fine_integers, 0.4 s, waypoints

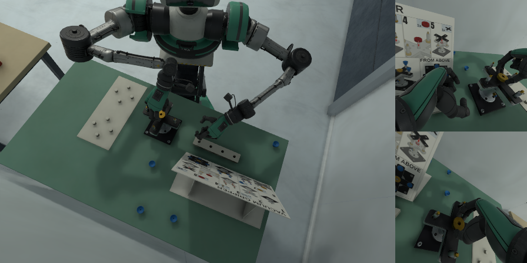R 424 -80 152, 1 0 -100, 87 -49 1, 29, tips 13 24 124, 24 69 125, 6 68 125, -10 42 56, -22 41 51. L 460 82 126, -24 -73 -64, -95 32 0, 24, tips 16 -20 107, 17 -74 107, 7 -44 74, -9 -40 66, -21 -39 59. Base. Camera 839 40 1004, -38 5 -92, -6 100 8
42441,-7991,15160,27123,15785,162,2937,1306,2403,12419,2399,6858,12471,579,6822,12506,-1035,4206,5615,-2183,4129,5117,45968,8224,12605,13723,-19133,6426,2399,1614,-1980,10659,1656,-7376,10723,653,-4381,7391,-948,-3998,6606,-2099,-3920,5940,0,0,0

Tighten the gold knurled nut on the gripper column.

42510,-8115,15139,22529,21924,-31,3517,1517,2123,12438,2415,7177,12482,580,7144,12507,-933,4206,5616,-2125,4053,5142,45936,8125,12579,13774,-19100,6435,2461,1682,-1902,10627,1655,-7380,10718,655,-4393,7275,-953,-4034,6523,-2079,-3920,5954,-57,79,-5
